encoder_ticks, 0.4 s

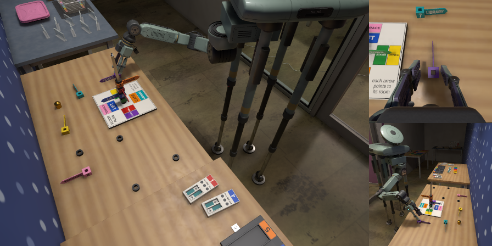R joints 84 63 -72 103 76 -78 -16, 759 -231 69, 51 26 -82, 45 -89 -1, 48. Torso joints 603. Base. Camera 485 966 944, -6 -65 -76, -100 9 0
3002,2768,1232,3215,2916,1157,1865,48,603,0,0,2048

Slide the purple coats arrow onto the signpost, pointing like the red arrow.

2998,2763,1229,3198,2907,1165,1851,48,603,0,0,2048
